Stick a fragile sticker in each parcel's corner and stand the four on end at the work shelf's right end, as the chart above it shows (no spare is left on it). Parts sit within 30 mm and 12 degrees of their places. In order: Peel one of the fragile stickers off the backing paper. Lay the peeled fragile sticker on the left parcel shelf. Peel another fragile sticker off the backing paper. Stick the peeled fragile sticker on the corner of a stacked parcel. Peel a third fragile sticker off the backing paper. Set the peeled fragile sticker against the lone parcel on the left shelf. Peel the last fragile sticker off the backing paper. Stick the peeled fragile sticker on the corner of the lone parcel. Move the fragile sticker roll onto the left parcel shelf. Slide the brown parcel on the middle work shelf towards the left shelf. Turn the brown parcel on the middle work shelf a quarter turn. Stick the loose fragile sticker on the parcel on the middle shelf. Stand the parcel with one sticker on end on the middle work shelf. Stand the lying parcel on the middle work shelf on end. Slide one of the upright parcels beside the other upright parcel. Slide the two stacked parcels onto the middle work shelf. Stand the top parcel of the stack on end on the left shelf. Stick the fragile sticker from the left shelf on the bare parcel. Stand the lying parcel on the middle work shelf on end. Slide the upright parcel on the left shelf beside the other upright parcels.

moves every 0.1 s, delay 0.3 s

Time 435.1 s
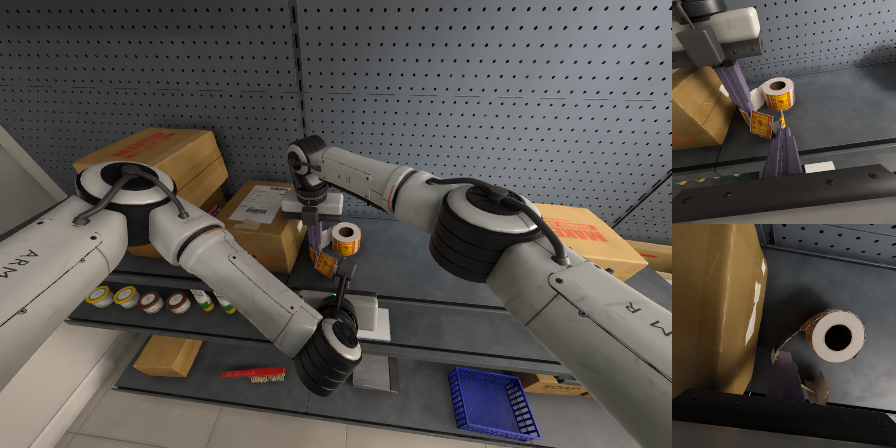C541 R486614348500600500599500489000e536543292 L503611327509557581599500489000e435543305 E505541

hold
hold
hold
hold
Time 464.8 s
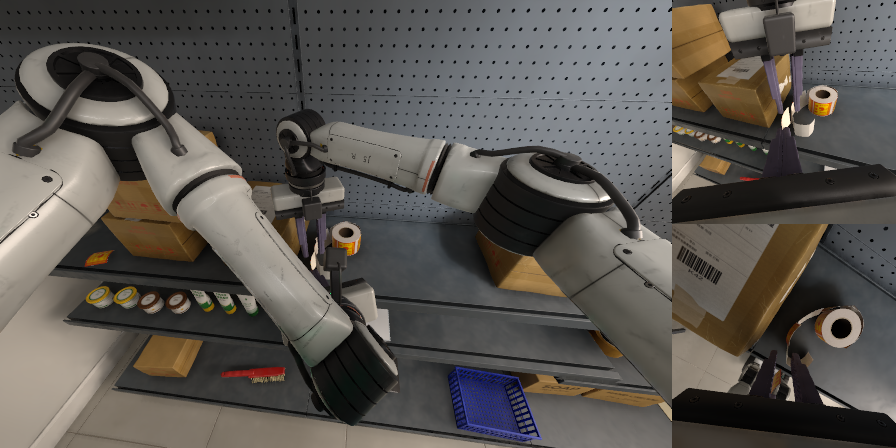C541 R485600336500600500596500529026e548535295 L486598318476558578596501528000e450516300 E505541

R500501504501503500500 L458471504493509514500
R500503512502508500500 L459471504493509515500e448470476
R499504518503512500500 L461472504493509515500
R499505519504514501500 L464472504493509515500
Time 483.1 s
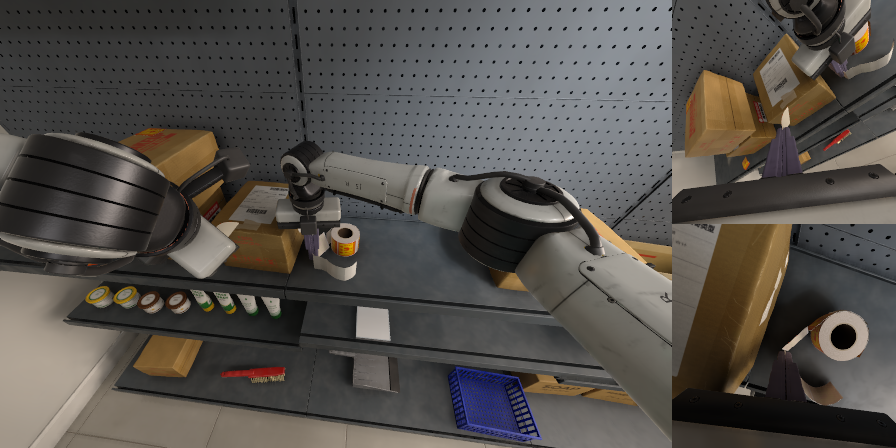C541 R484613343499600509600500504000e546541294 L443569320472572564571560464000e389504276 E505541

R503500495499489500500 L490493515498511515500
R504500499499484500500 L494497517498511514500
R505501500499483500500 L499501519497512514500
R505501500500483500500 L502503520496512514500
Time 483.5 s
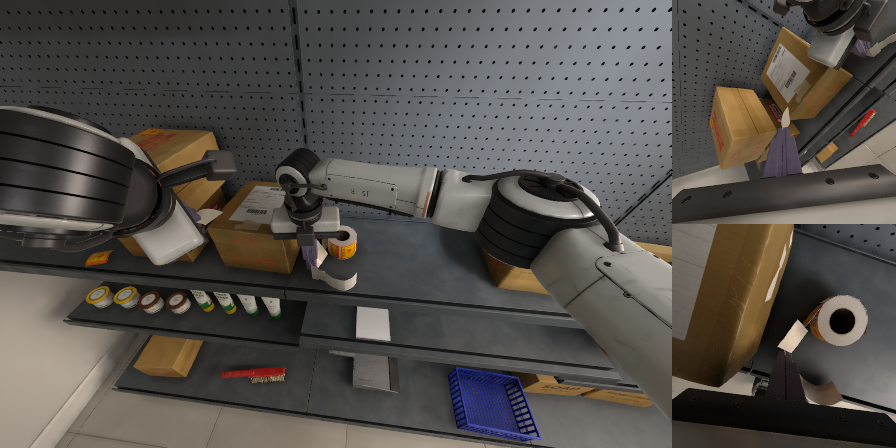C541 R484613336499600509600500506000e550541295 L435564325468567567549572451000e383505270 E505541

R505500500500483500500 L503504520497512513500
R506500501500484500500 L503505520497512513500e507497506
R505500500500484500500 L503504521497512513500e508496506
R505500500500484500500 L504503521497512513500
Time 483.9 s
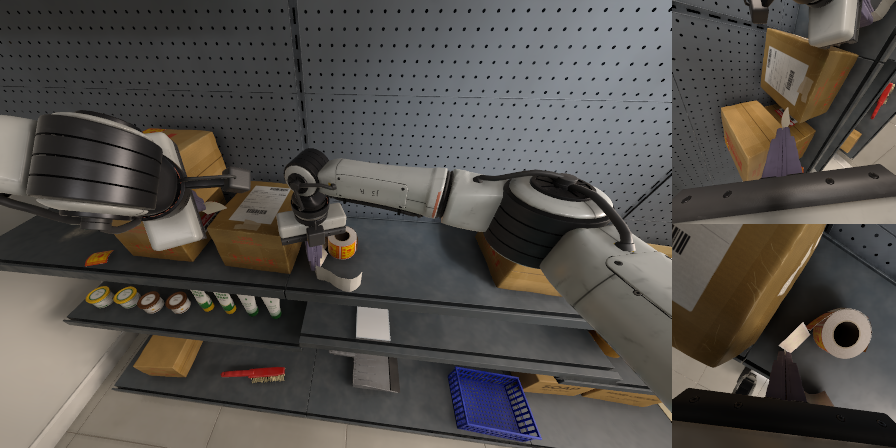C541 R486613336497600508595500532000e554541295 L434564334467563570523577441000e385505272 E505541

R506500500500484500500 L504504520496512513500
R504500500500487500520 L503504520496512513500
L503504520497512513500
L502509515498510510500
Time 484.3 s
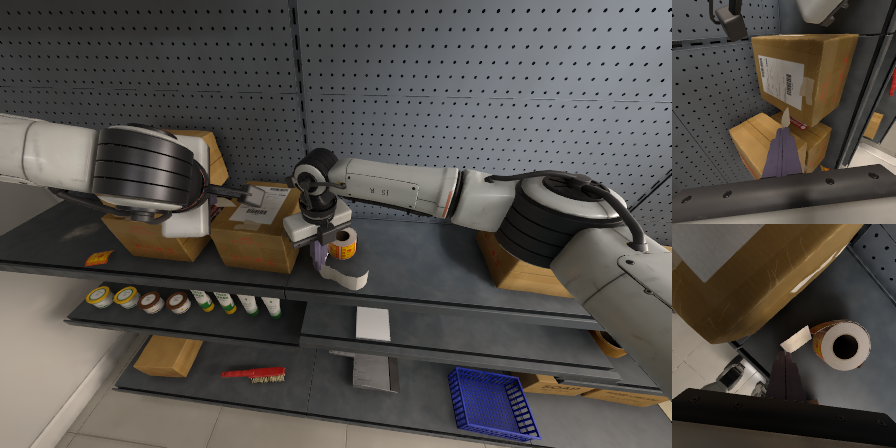C541 R488613336495600507584500554000e557541295 L436566343467560573496576435000e388504275 E505541

R500500500500500500500 L501518506499505505500
R500493500500500500518 L500521499
R500481501500502500500 L499519496
R499474503500505500500 L498515494e497511504
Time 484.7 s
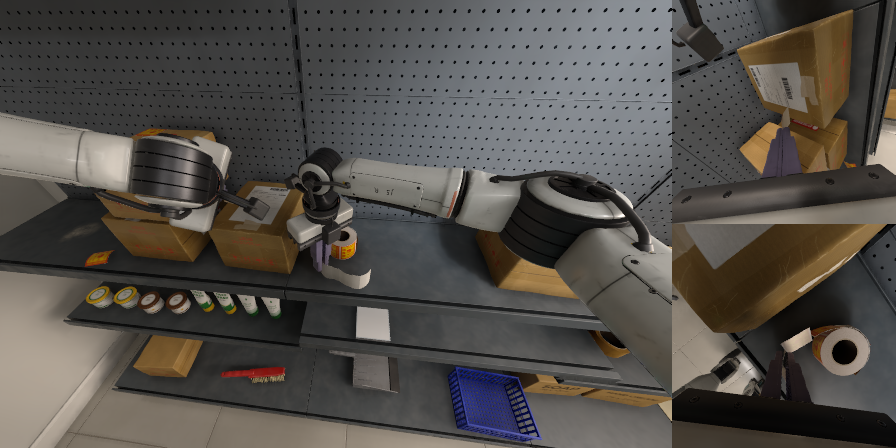C541 R489613336494600507579500561018e559541295 L437570350469558575473571434000e390505278 E505541

R498477505500509500500 L497512493e494513502
R498485507500513500500 L497511493e493513501
R498493508500515500500 L497511493e494512501
R498498509500516500500 L498508494500500500514e496509501
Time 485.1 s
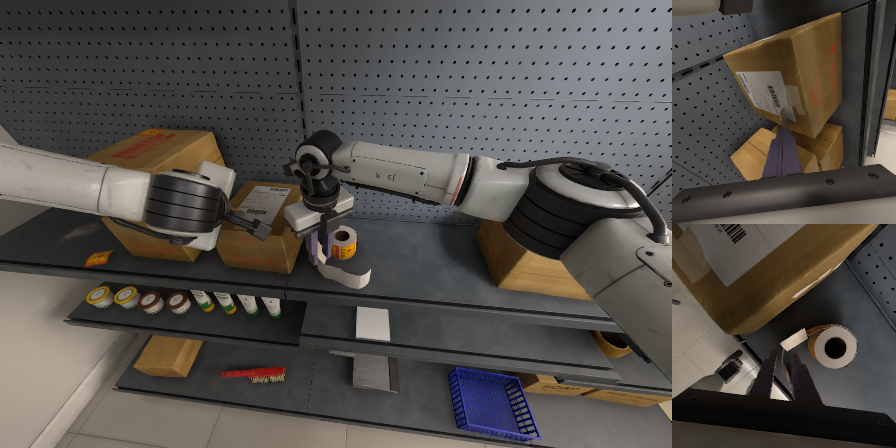C541 R489605337495600507582500557026e558538296 L436577348469558575473571435000e390509280 E505541

R499500509500517500500 L499504497
R499501509500517500500 L500501500
R499500509500517500500 L500499501
R498500509500517500500 L500500501
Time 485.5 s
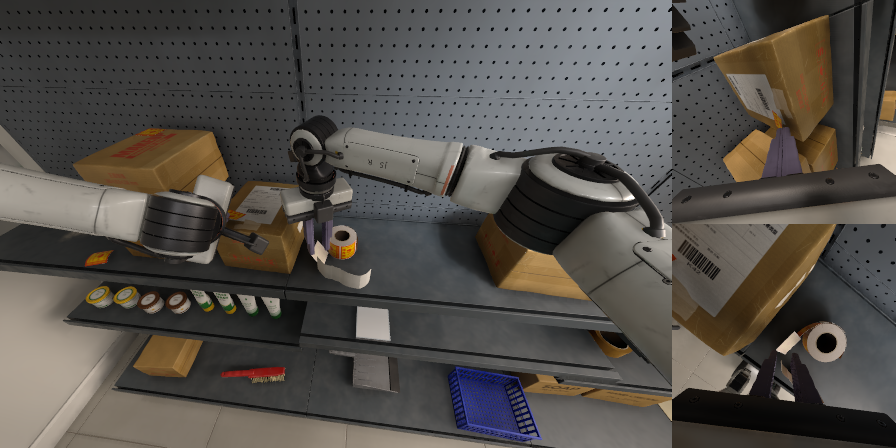C541 R488602341496600508593500536026e555535295 L435581345469558575473571435000e388514281 E505541

R497500509500517500500 L501499502
R498500509500517500500 L501498503
R499500509501517500500 L501498502
R499500507501513500500 L500496499
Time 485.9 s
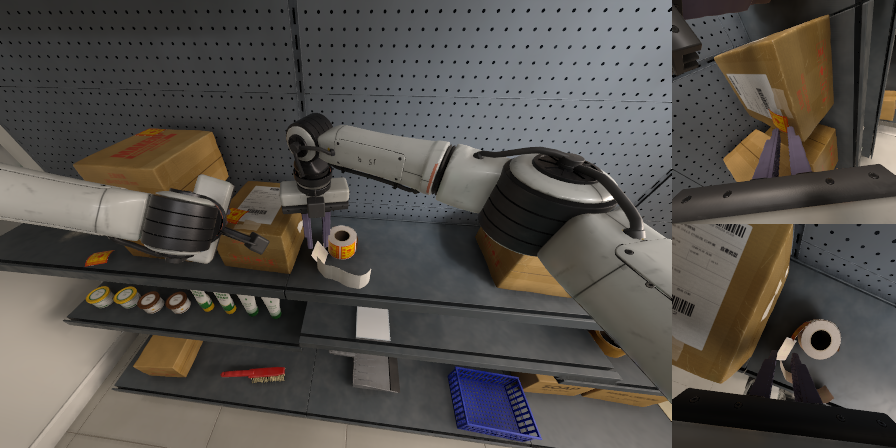C541 R487602345499600508599500511026e550535295 L435581346469558575473571434014e388514281 E505541

L498492496
L499488497
L501486501
L503484506
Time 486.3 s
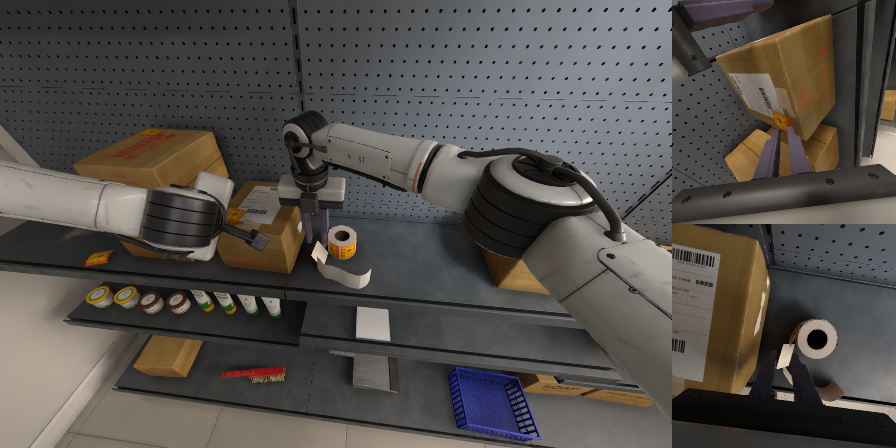C541 R487602348500600509599501489026e545535294 L435580346469558575473571434014e388513281 E505541

L504483512
L504486511
L502494505
L501499501
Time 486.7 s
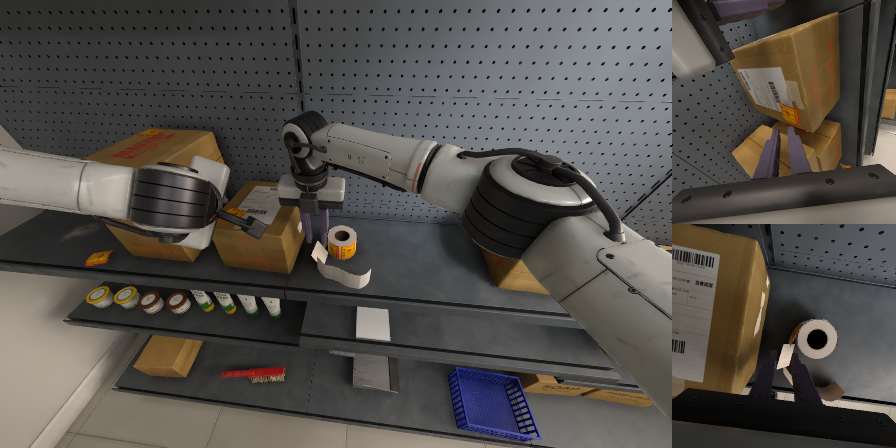C541 R487602348500600509599501489026e545535294 L436573347469558575473571435014e388511279 E505541

hold
L500500500
R501501500500503500505 L503500495500498496503
R503502501500509500500 L508499487499493490500
R503502501500510500500 L512499481498490486500
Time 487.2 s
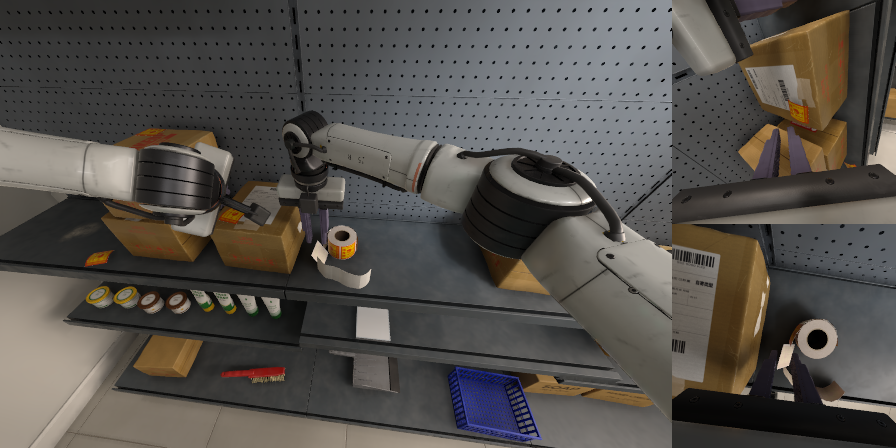C541 R487602348500600509599501490026e545535294 L437570350469558575473571435014e389510279 E505541

L515499479498490485500
R500502500 L514499478498490485500e504495500
R500505500 L514499479498490485500e502495499
R500510500 L514499479498490485500e501497499
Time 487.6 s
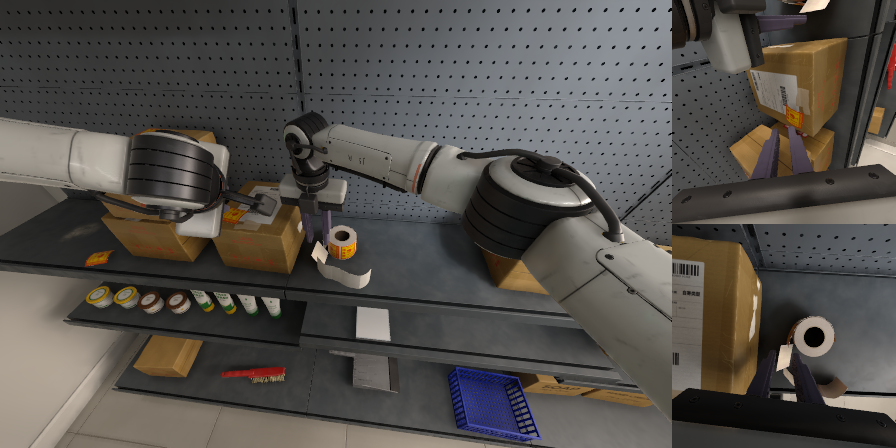C541 R488603348501600509598501479031e545536294 L441570343471564571492572431017e389509280 E505541

R500516500 L514499479498490485500
R500520500 L515499480498490485500
R500521500 L516501482499489485500
R500516500500500500469 L517503485500489485500
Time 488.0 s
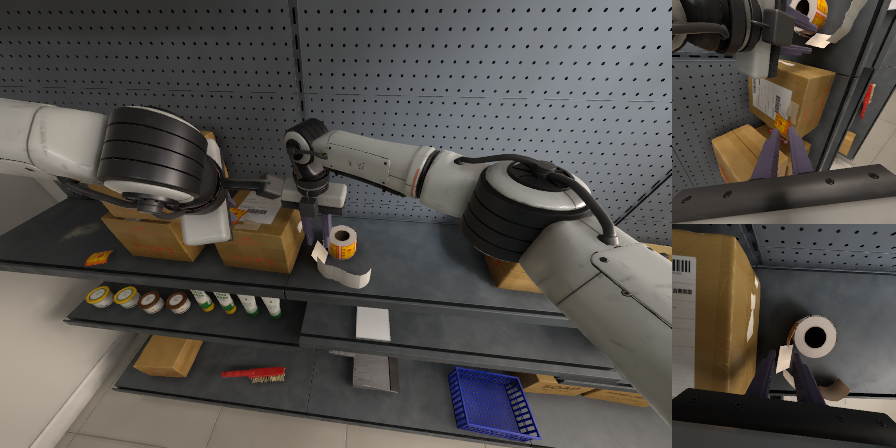C541 R488606348501600509598501479031e545537294 L447569334476572565519569430017e390508279 E505541

L518505487502489486500
R500501500 L519507489503489486500
L520509492504488487500
L520510494505488487500
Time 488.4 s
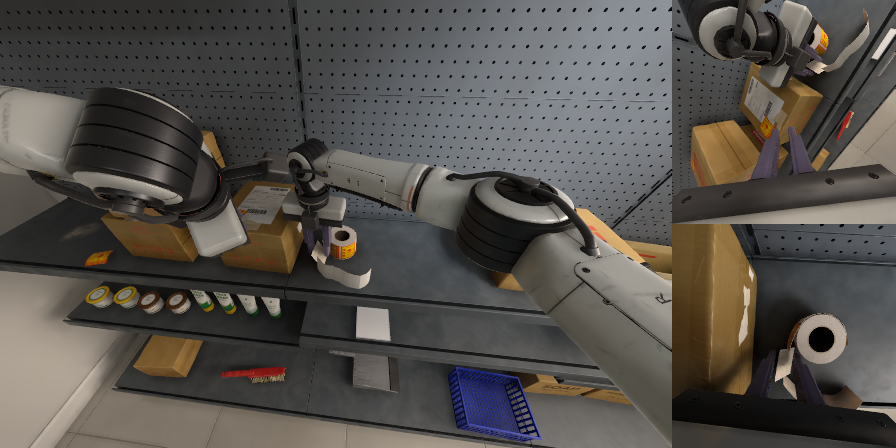C541 R488614348501600509598500479031e544541294 L454570326483577561545561435017e391507280 E505541

L520511495506488487500e520499513
L520511496506488487500
L520512496506488488500
R500499500500498500500 L519512497506487488500
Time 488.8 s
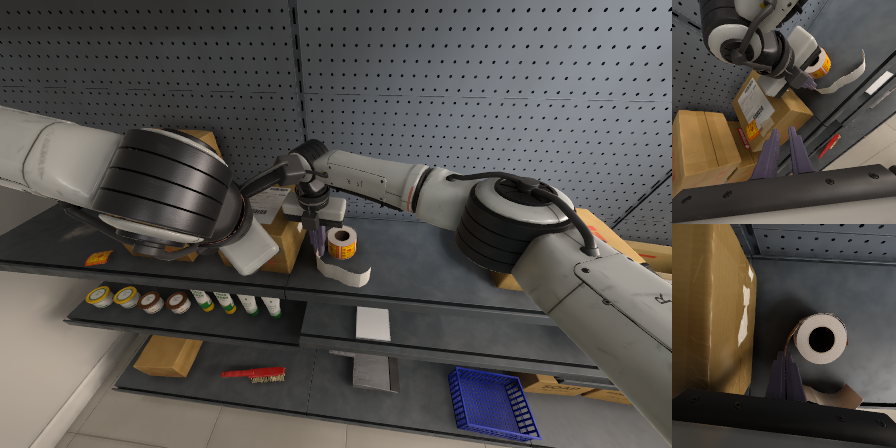C541 R488614348501600509598500479000e544541294 L463574323487576564567554450017e398508285 E505541

R499498500500493500500 L518512498506488487500
R499498500500489500500 L516512500506488487500
R498499499500487500500 L514513501507489487500
R498499499500485500500 L512513503507489487500
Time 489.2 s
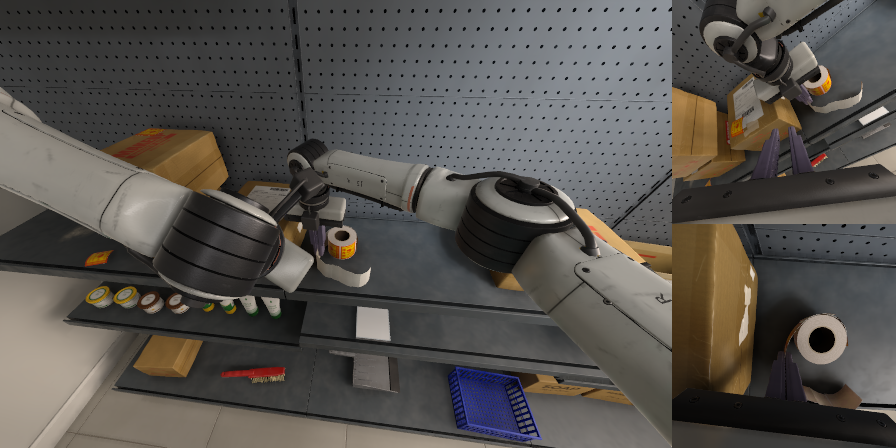C541 R488613348501600509598500482000e544541294 L472579321488572568584544469017e409509292 E505541

R498500499500485500500 L510513504507490486500
R499500499500488500500 L508514506507490486500
L506515507507490486500e511515507
R500500500 L505514508508490486500e514506505
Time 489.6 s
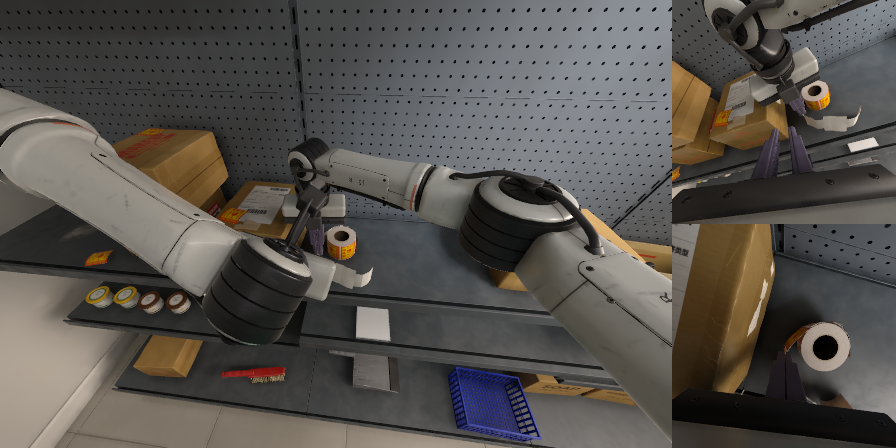C541 R487613348500600509600500503000e545541294 L478585322490567574595528488017e418515298 E505541

L505514509508491487500e516503504
L504511507506493490500e514502503
L502505503
hold
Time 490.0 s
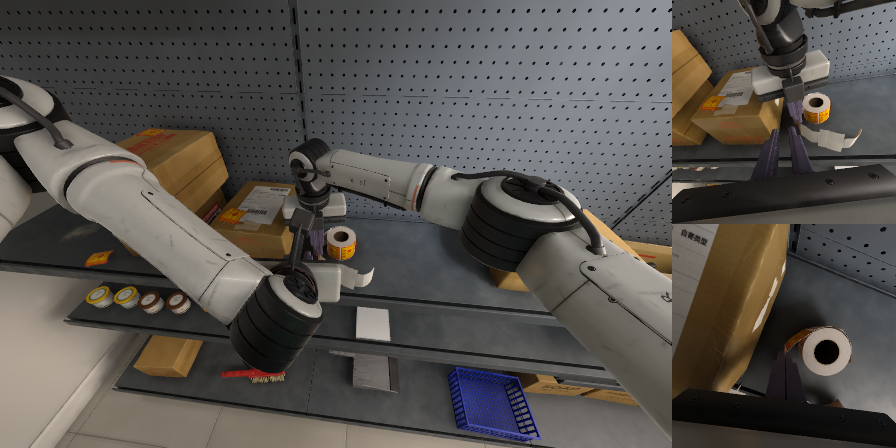C541 R487613348499600509599500510000e546541294 L480591325492560580600507505017e423521301 E505541

L500500500500500499500
L500500500
hold
L501508502
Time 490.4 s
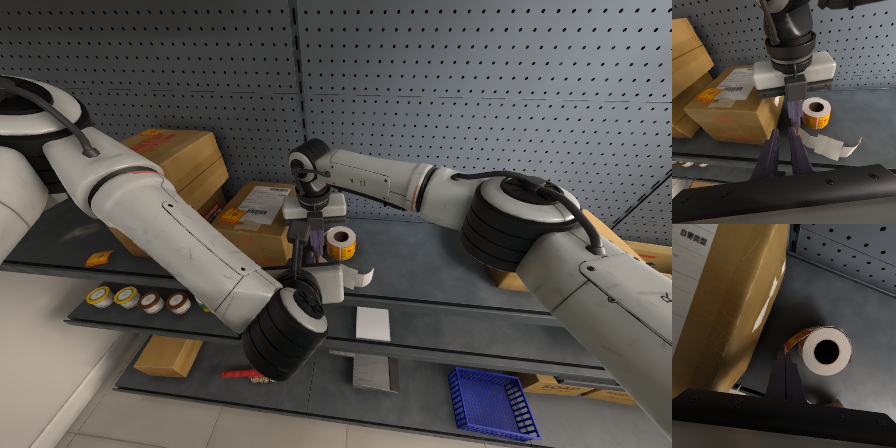C541 R487613348499600509599500510000e546541294 L481594327492557582600500510017e427521302 E505541

L502523507
L503534511
L504535511e511521504
L504531510e511516503
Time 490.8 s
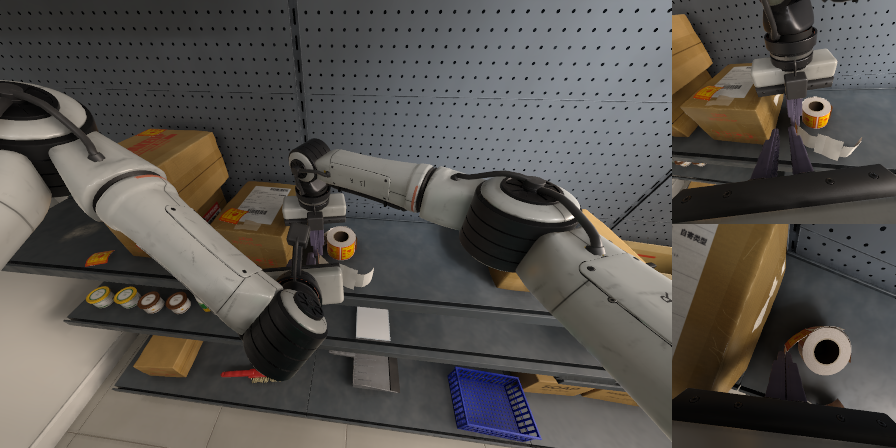C541 R487613348499600509599500510000e546541295 L482596328492557582599499510017e427522302 E505541

L505526510
L508519510
L513511510
L512504511
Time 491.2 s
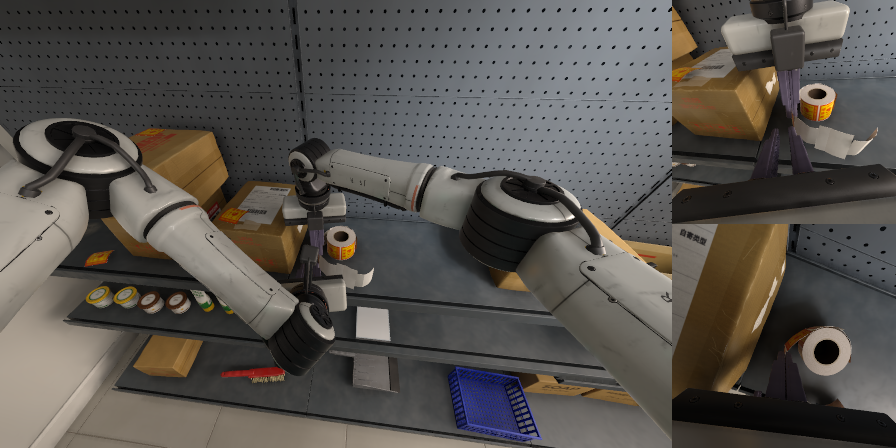C541 R487613348499600509599500510000e546541294 L483611332492557582599500510017e431531304 E505541

L507501511
L501500510
L497500506500500500500
L496499503
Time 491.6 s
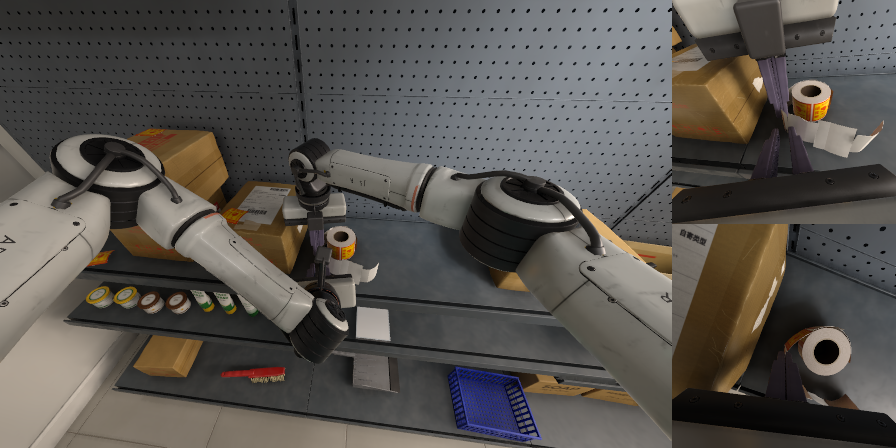C541 R487613348499600509599500510000e546541294 L488615337492557582599500510017e435535305 E505541

L498497502
L500495503
L501494503
L501495503
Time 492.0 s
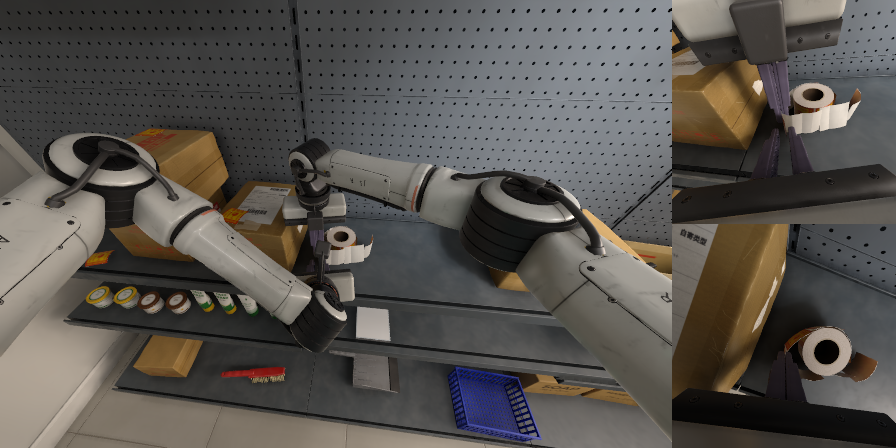C541 R487613348499600509599500510000e546541294 L487615340492557582599500510017e433535305 E505541

hold
hold
hold
L500499500500500500483
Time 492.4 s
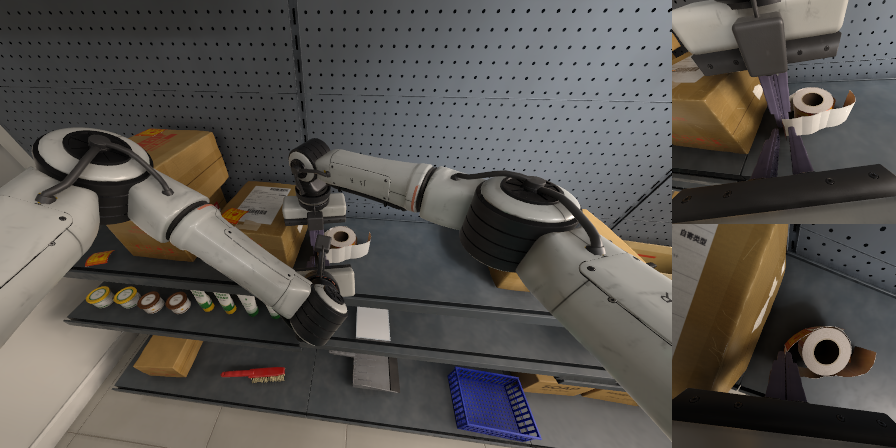C541 R487613348499600509599500510000e546541294 L487613341492557581599500510017e433533305 E505541

hold
hold
hold
hold
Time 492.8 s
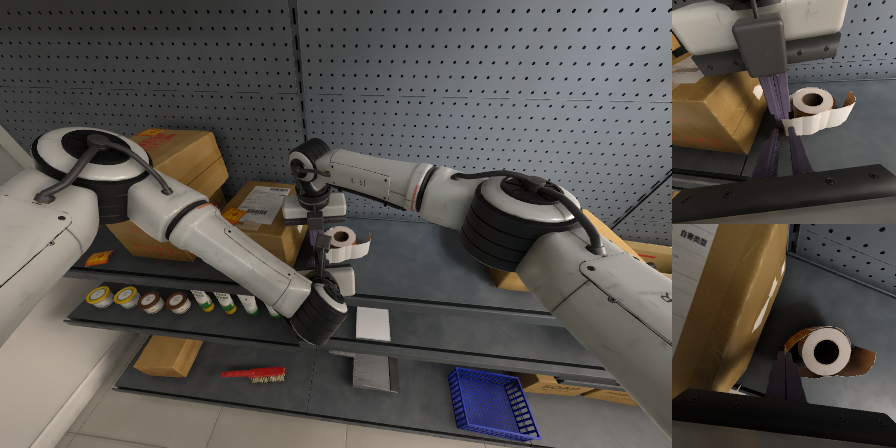C541 R487613348499600509599500510000e546541294 L487613341492558581599500510017e433533305 E505541

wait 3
R500500500500500500516
hold
L500500498
L500500492
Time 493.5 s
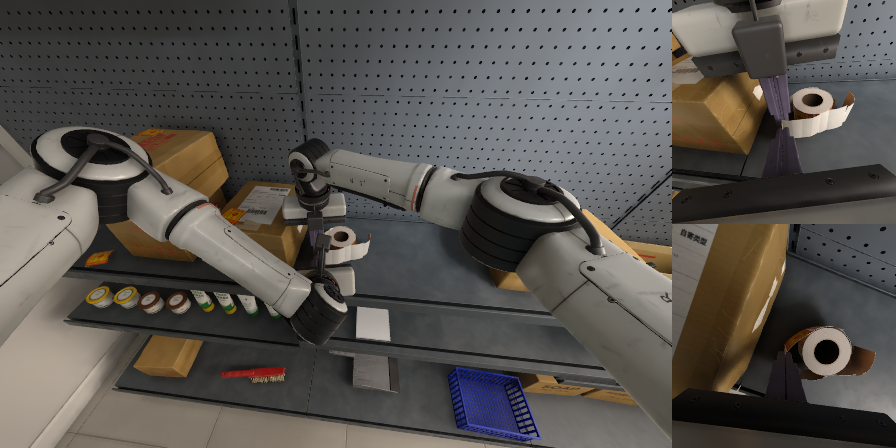C541 R487613348499600509599500510000e546541294 L487613341492557581599500510000e433533305 E505541

L500501485
L499498482e506500500
R500500500500500500510 L499495482e505498500
R500492500 L497486485e500493499
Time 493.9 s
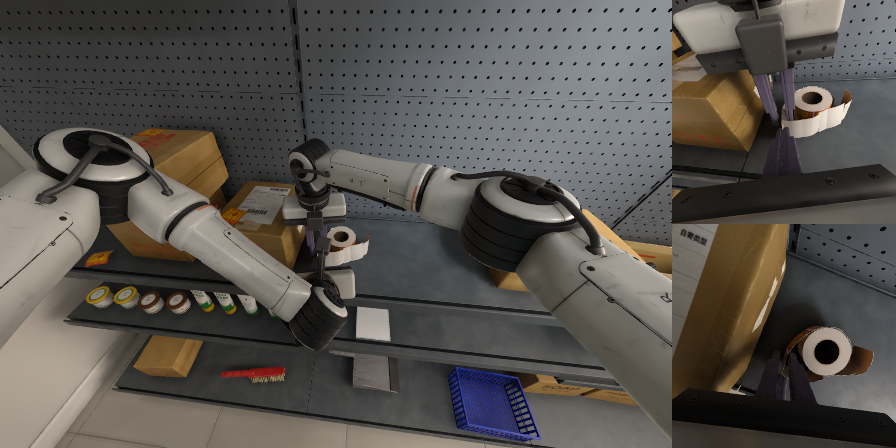C541 R487613348499600509599500510016e546541294 L487613338492557581599500510000e433533305 E505541

R500479500 L495475489e493484498
R500472500 L494470493e492479496
R500472500 L495473495
R500481500 L496482498
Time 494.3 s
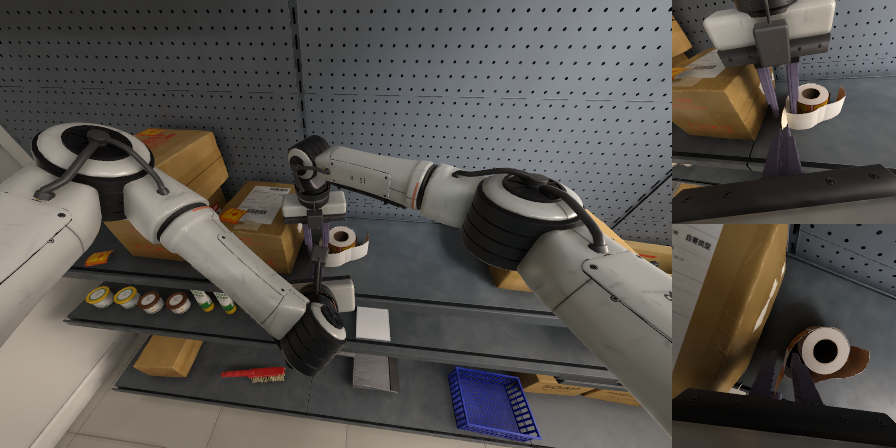C541 R487610348499600509599500510026e546540294 L486608331492557581600500510000e434532305 E505541

R500492500 L498492500
hold
hold
R500502500500500500495 L499499498499500501500
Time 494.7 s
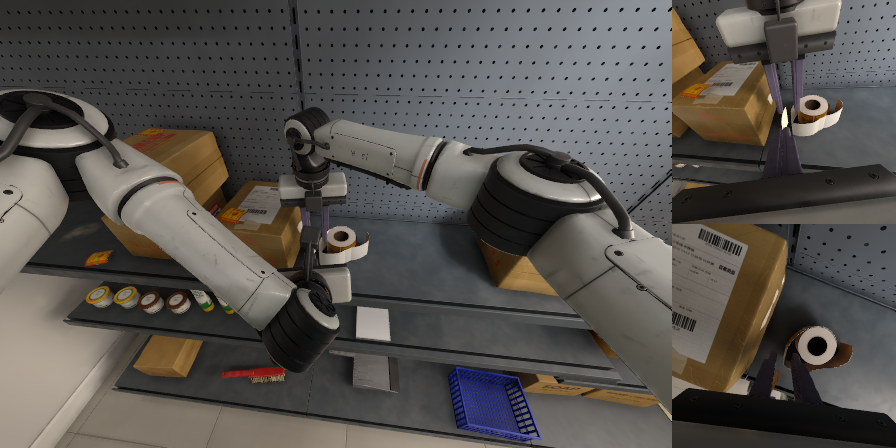C541 R487600348499600509599500510026e546535294 L484598329492558581600500510000e430524303 E505541

R500509500500502500500 L492495490494502502500
R501517499500503500500 L483489482488504503500
R501521499500503500500 L479486477484506504500
R501521500500502500500 L478485476484506505500
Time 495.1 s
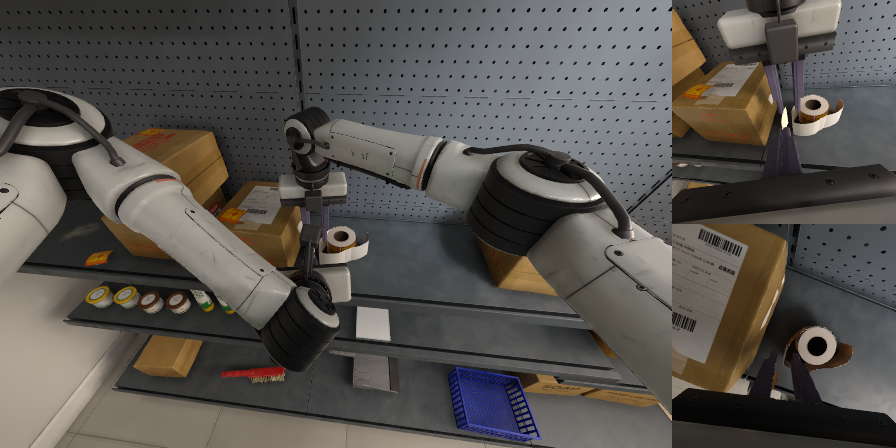C541 R487601348499600509600500510026e546535294 L484598328492559580600501510000e430524303 E505541

R500520500 L476484480485507507500
R500517500500501500479 L474483486488509509500
R500510500 L474483493492511510500e465485476
L475484500496512511500e471488477
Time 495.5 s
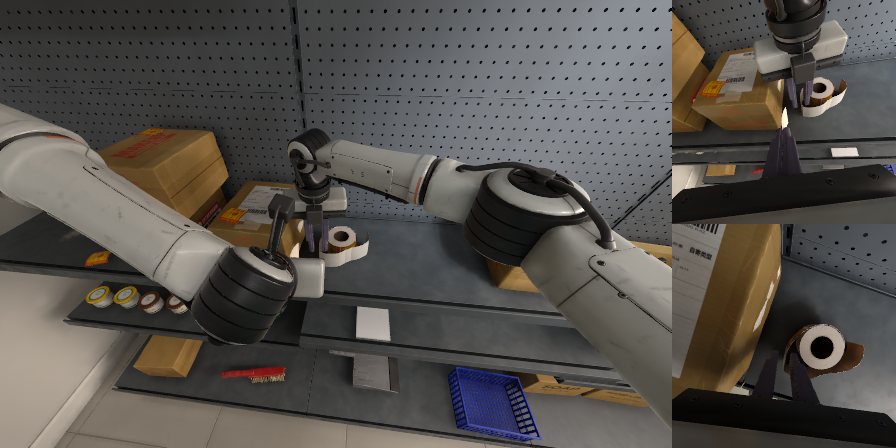C541 R487610347499600509600500506021e546539295 L475591319494575566600509500000e414516297 E505541

R500503500 L480487504498510510500
L485491505500507508500
L488492506501506507500
R500503499 L488492506501506506500
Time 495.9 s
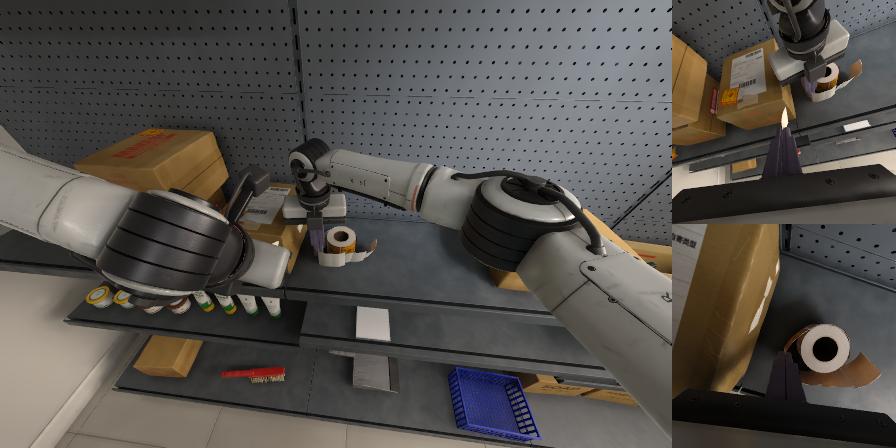C541 R487613348499600509600500505000e546541295 L464584317492580559596523482000e398510287 E505541

R500502493500502500500 L488492505500506506500
R500501485500504500500 L488492505500507506500
R499501478499504500500 L489492505501507506500
R499501476499503500500 L489492505501506506500
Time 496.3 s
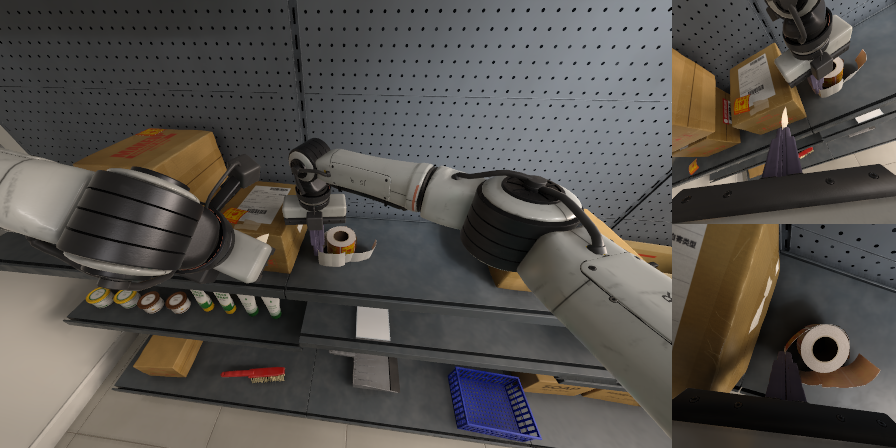C541 R487613347499600509600500504000e546541295 L458580319490579561591532473000e392509282 E505541

R499501477499503500500 L488492505501506506500
R499501480499503500500 L488492505501506506500
R496501492499498500500 L488492505501506507500
R494501506499493500500 L488492505501506507500
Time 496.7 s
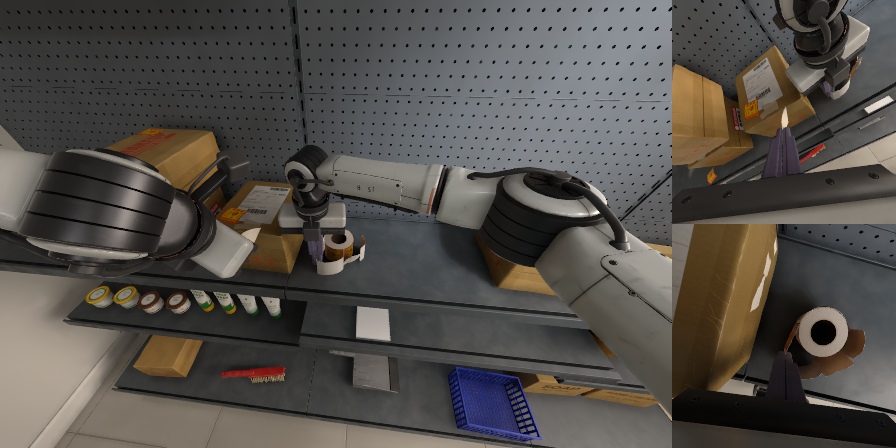C541 R487613339500600510600500499000e552540295 L453576321489578562584541464000e387510277 E505541

R493501513500491500500 L488492505500507506500
R492501515500491500500 L488493505500507506500e489501487
R492502515500491500500 L489493505501506506500
R493502513500491501521 L490492506501506506500
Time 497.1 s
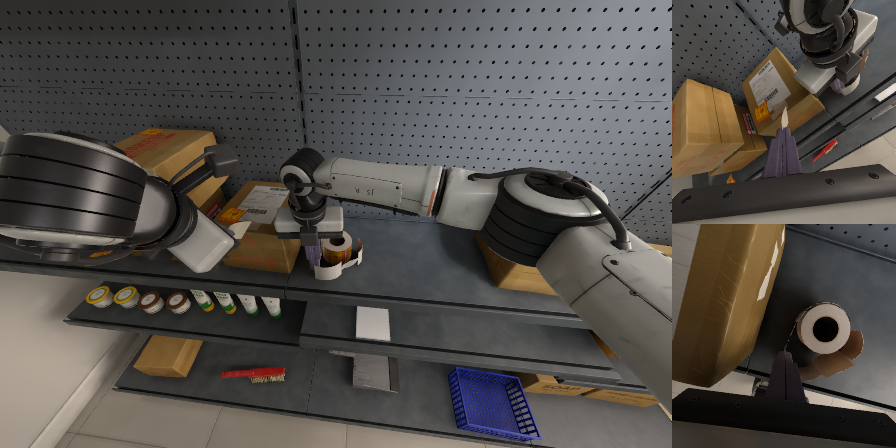C541 R485613337500600509600500504000e552540295 L448573323488576564575549456000e382511273 E505541

R496502508 L490493508500506506500
R498502504 L490494510500506507500
L491494510500506507500
R500497500 L491494510500506507500
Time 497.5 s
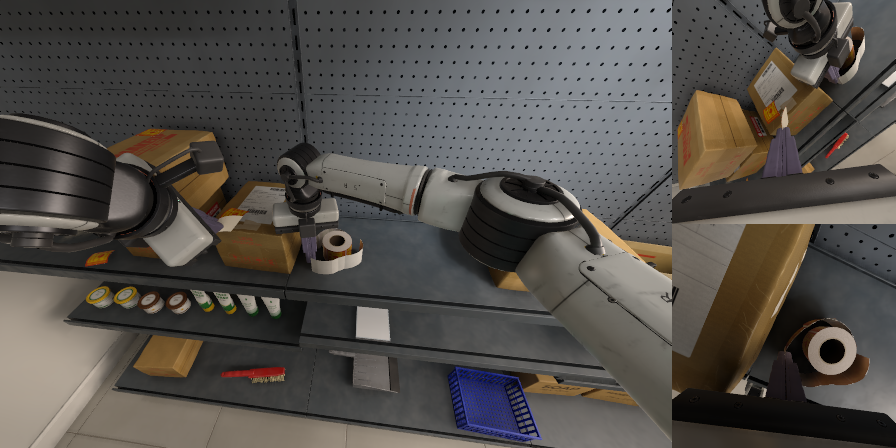C541 R482613342498600508599500516000e546541295 L443570325488574566566556450000e378512268 E505541

R500484500 L491494517500507510500
R502471500 L491494527499508514500
R513468499501503500500 L495497535498507516500e517488517
R526471497501507501500 L499500540498506517500e525485524
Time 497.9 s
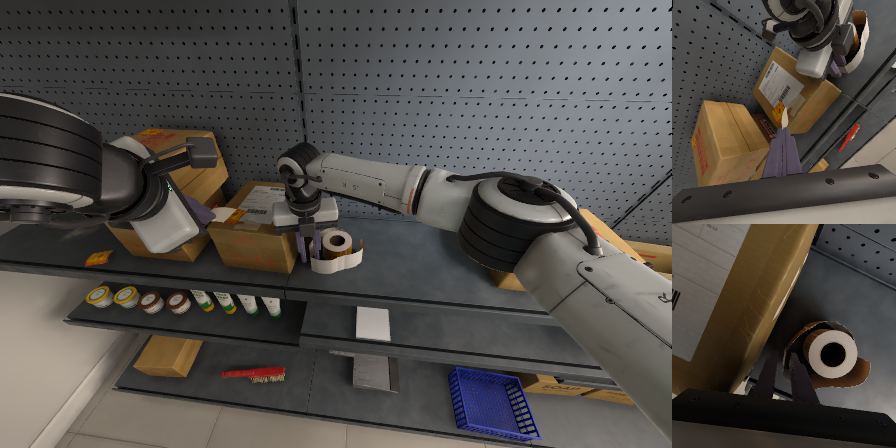C541 R482612343498600508599501517021e545541294 L439567330486573567554562444000e376513265 E505541

R539476494500511502500 L502501543498505517500e530487528
R548480493500514503540 L504502545498505517500e533490529
R551482494501516504540 L504503545498505517500e535493528
R551483494501517503540 L504502545498505517500e536496526
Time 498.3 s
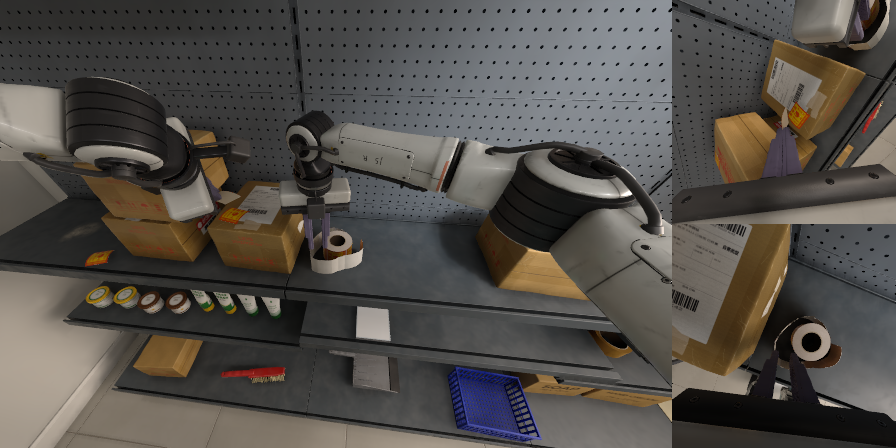C541 R490599342498599510600501510021e553534295 L437566346475570567531571437000e383509272 E505541

R550484495500518503540 L504502545498504517500e537499525
R547484497500518503540 L504502545498504516500e537502523
R542486498500516503540 L504502540498504515500
R534489499500514502534 L503501532499504512500
